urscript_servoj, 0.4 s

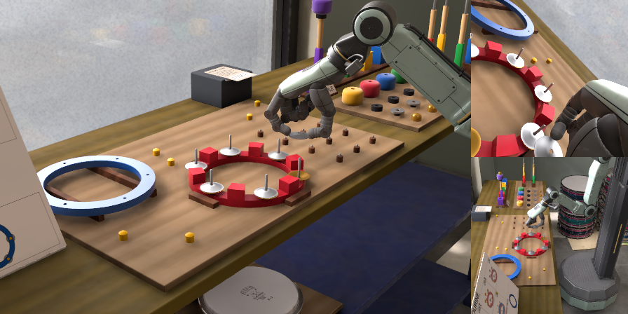R joints -17 0 127 -1 -91 1, 512 149 850, 0 0 -100, 96 27 0, 19, tips 22 29 129, 23 82 131, 8 53 78, -13 50 70. Torso joints 595. Camera -97 1175 1320, 55 -74 -40, -80 -60 1
servoj([-0.2992, 0.0045, 2.2220, -0.0202, -1.5810, 0.0191])
rq_move(212)
set_thumb([0.022, 0.029, 0.129])
set_index([0.023, 0.082, 0.131])
set_middle([0.008, 0.053, 0.078])
set_ring([-0.013, 0.050, 0.070])
set_torso([0.595])

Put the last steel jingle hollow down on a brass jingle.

servoj([-0.5431, -0.0227, 2.2591, -0.1575, -1.6101, 0.2121])
rq_move(221)
set_thumb([0.022, 0.031, 0.128])
set_index([0.023, 0.078, 0.130])
set_ring([-0.013, 0.051, 0.070])
